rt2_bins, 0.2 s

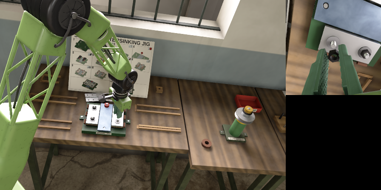R 641 13 83, 0 0 -100, 22 98 0, 18. Base. Camera 17 -529 1003, 60 42 -68, 67 -73 15

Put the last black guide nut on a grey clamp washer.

0 128 128 125 128 128 128 239 128 128 128
